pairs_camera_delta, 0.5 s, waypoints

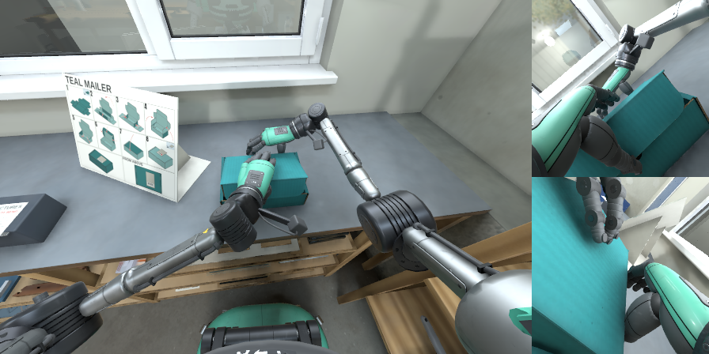R -8 -61 613, -35 61 71, -93 -14 -34, 80, tips 15 -1 124, 21 94 126, 4 94 125, -12 95 122, -28 94 107. L 4 10 487, 10 15 98, -20 97 -13, 96, tips 14 12 123, 21 -106 124, 4 -106 126, -13 -107 121, -28 -103 103. Base. Head -4 40. Camera 1255, 1 -64 -77

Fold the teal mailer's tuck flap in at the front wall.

R: position x=+0 y=+1 z=-1 rotation rx=+0.2 ry=-0.1 rz=-0.1 grip=+1 thumb thumb_x=+0 thumb_y=+0 thumb_z=+0 index index_x=+2 index_y=+0 index_z=-1 middle middle_x=+0 middle_y=+0 middle_z=+0 ring ring_x=+0 ring_y=+0 ring_z=+0 little little_x=+0 little_y=+1 little_z=+0 | L: position x=+0 y=-19 z=-1 rotation rx=-8.9 ry=-1.7 rz=+1.1 grip=-7 thumb thumb_x=-2 thumb_y=-4 thumb_z=+1 index index_x=+0 index_y=+0 index_z=+0 middle middle_x=+0 middle_y=+0 middle_z=+0 ring ring_x=+0 ring_y=+0 ring_z=+0 little little_x=+0 little_y=-1 little_z=-1 | base forward=+0 left=+0 turn_left=+0.0
